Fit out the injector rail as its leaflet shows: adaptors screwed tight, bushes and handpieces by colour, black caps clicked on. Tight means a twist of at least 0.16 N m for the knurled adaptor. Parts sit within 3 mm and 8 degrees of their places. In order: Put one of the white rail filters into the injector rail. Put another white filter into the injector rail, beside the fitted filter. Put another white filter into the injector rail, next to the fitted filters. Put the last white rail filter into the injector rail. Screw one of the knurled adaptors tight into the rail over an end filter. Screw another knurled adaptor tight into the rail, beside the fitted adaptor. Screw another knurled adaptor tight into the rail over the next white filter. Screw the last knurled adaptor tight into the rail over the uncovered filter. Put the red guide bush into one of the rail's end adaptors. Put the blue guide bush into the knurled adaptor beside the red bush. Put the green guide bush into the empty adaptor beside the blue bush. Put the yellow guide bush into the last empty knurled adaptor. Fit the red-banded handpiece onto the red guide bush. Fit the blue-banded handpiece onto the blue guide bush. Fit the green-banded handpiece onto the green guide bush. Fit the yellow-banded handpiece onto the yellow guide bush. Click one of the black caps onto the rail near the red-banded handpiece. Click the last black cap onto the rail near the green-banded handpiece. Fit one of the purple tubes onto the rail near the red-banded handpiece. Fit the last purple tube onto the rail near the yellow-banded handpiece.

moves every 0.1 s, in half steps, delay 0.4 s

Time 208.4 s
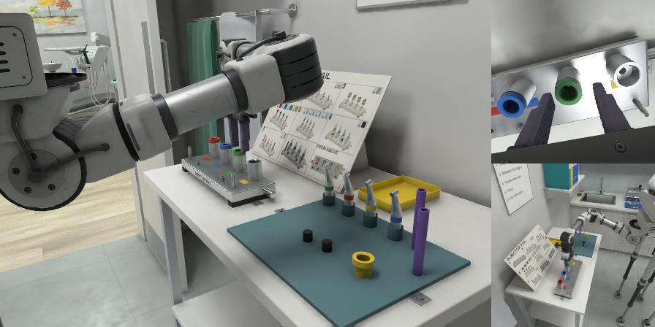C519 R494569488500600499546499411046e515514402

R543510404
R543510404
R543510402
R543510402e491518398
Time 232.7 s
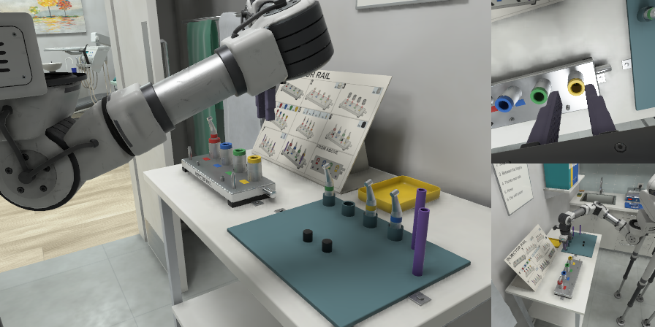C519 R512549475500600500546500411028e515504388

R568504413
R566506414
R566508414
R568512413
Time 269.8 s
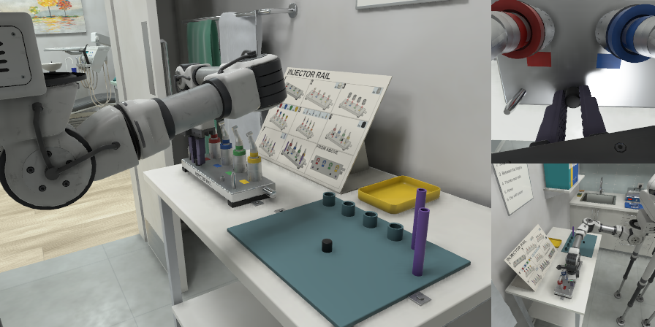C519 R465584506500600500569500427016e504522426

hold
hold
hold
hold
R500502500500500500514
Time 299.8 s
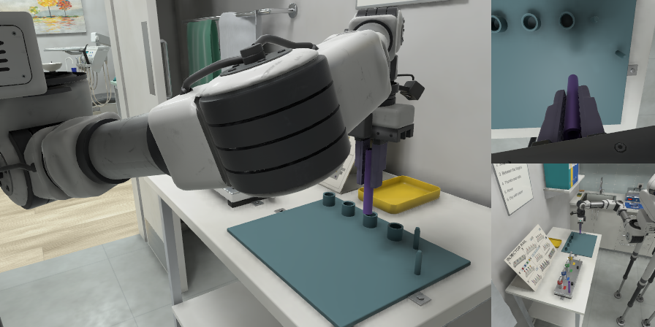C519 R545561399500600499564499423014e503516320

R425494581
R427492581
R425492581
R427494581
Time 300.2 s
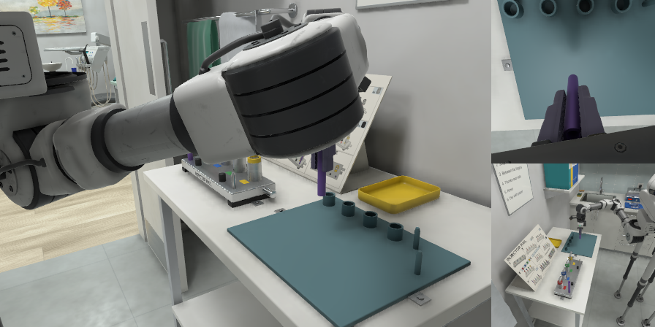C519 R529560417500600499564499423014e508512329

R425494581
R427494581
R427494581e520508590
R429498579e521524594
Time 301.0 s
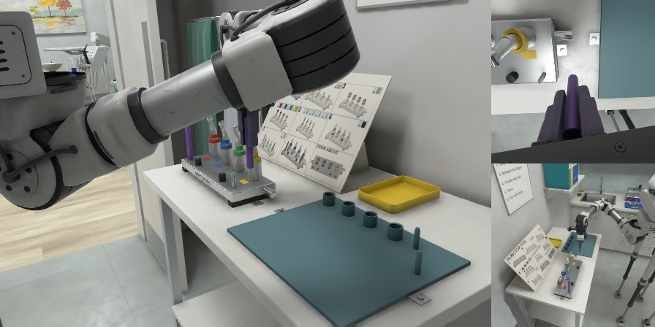C519 R498557451500600499564499423014e516504362

hold
R500504500
hold
hold
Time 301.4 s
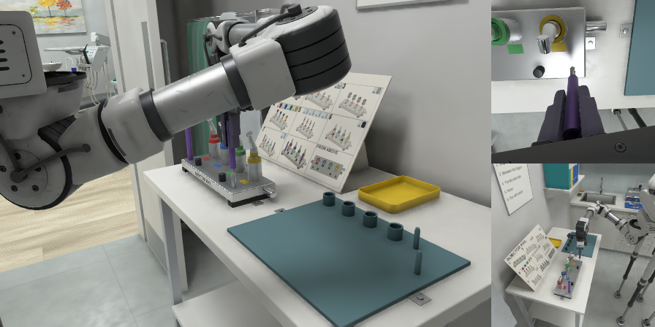C519 R490561460500600499564499423014e518507375

hold
R502502500
R502506500
R502508500
R500510498
R500512498
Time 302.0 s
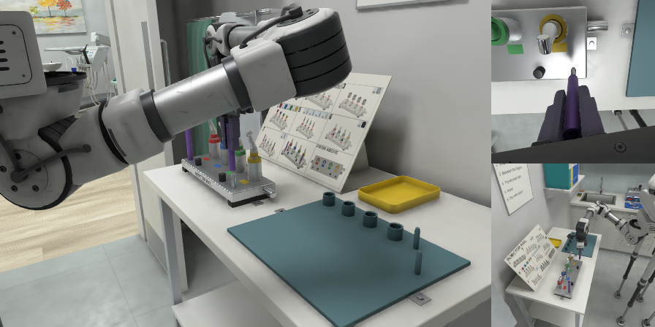C519 R490562460500600499564499423014e518507376

R500512500
R500512500
R500510500
R500510500
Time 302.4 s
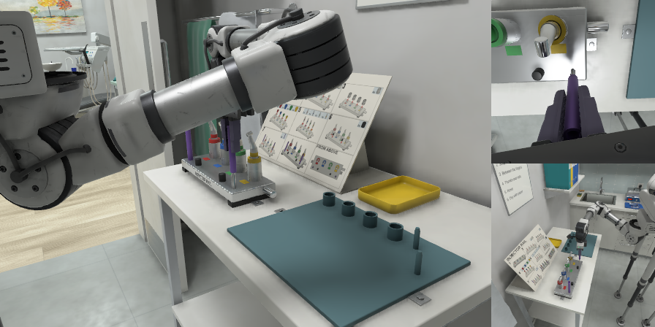C519 R490563460500600499564499423014e519508375

R500512500
R500512500
R500512500
R500512500
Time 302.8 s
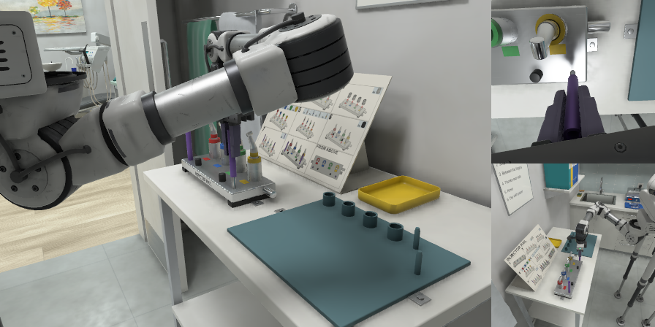C519 R490566460500600499564499423014e519509375

R500512500
R500510500
R500510500
R500512500
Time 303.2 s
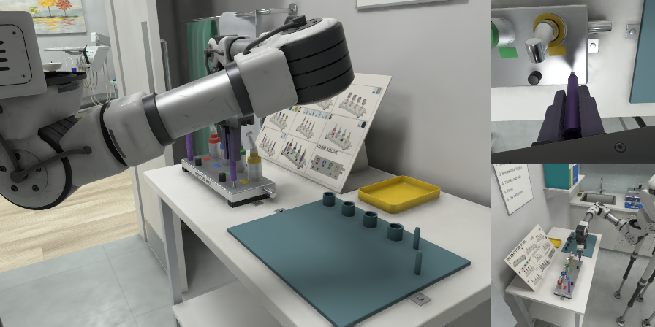C519 R490568460500600499564499423014e519510376

R500512500
R500510500
R500510500
hold
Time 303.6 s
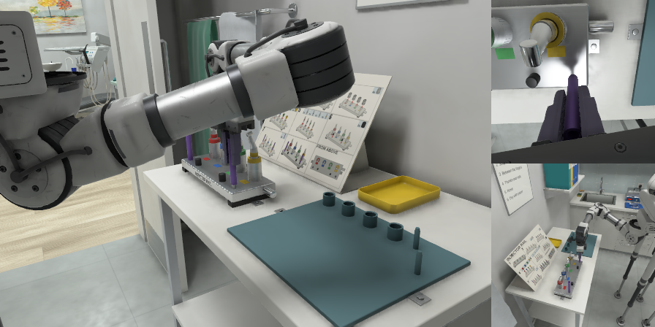C519 R490571460500600499564499423014e519511376

hold
hold
R500502500500500500512
hold
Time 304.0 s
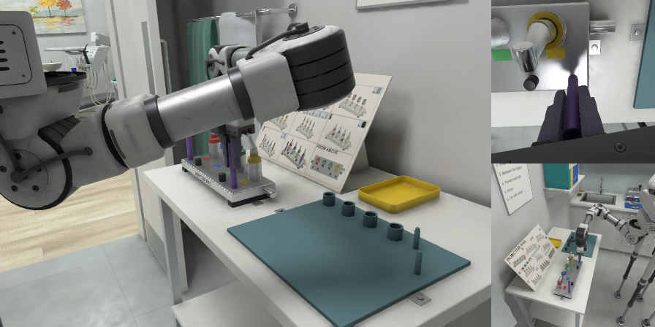C519 R490573460500600499564499423014e520512376

hold
hold
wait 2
R500488500
R500470500
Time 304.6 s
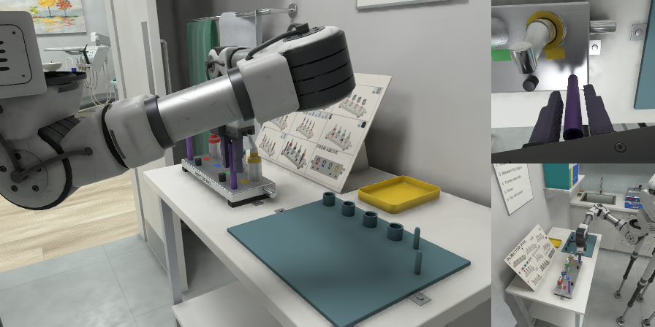C519 R490573460500600499564499423026e520512376

R500446500
R500422500
R500406500500500500540
R498398496500500500540
R491396487500500500540
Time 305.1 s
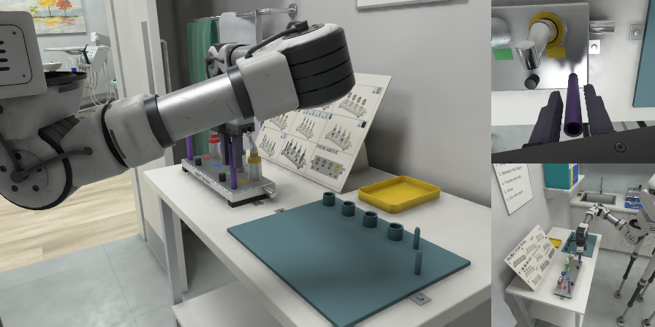C519 R490571460500600499564499423026e519511376

R481402472500500500540
R470414455498500500540e483466471
R462426439498500500532e486476461
R462444441e486480459
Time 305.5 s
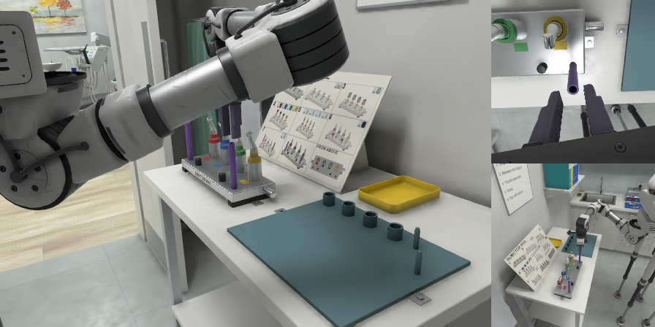C519 R490552460500600500564500423029e516503375

R467464451
R479480468
R491492485
hold
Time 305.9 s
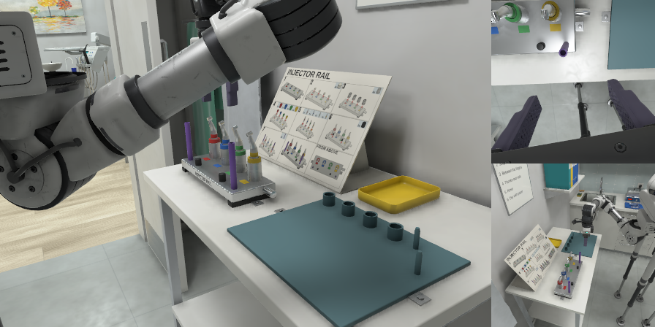C519 R484533451500600500564499423086e513495369

hold
hold
hold
hold
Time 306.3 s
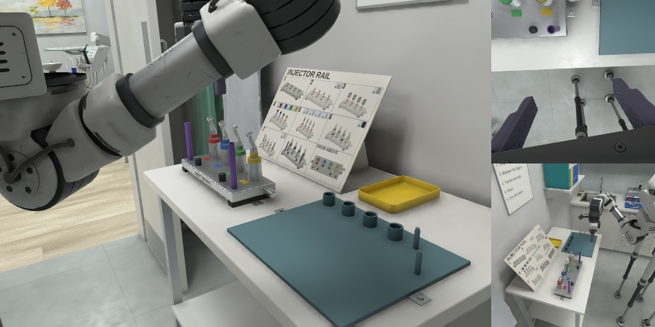C519 R479527444501600500564499423090e511493363

hold
hold
hold
hold
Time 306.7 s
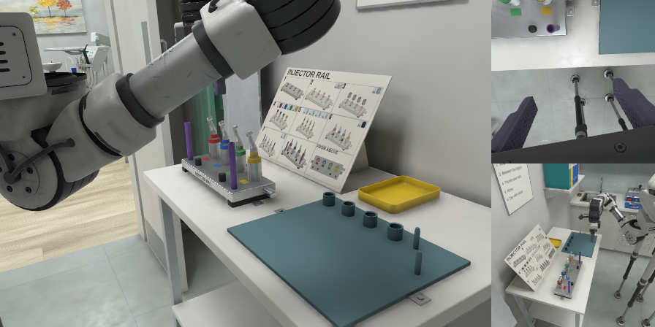C519 R479527444500600499564499423090e511493363

hold
hold
hold
hold
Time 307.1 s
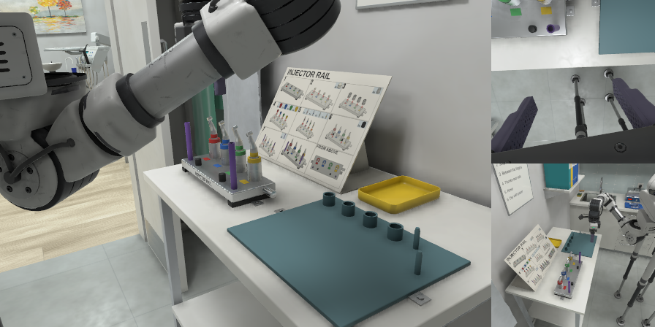C519 R479527444500600499564499423090e511493363

done
